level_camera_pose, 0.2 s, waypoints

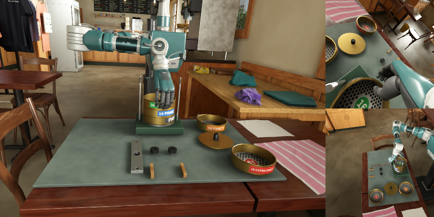R 22 260 817, -9 96 25, 36 27 -89, 23, tips 15 28 124, 21 65 125, 4 65 125, -12 66 121, -28 68 109. Base. Camera 412, 2 33 95, 100 -6 0
R505565454491596525536527411023t500500500i500500500m500500500r500500500l500500500 B500500500

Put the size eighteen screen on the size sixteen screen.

R505565454491596525536527411022
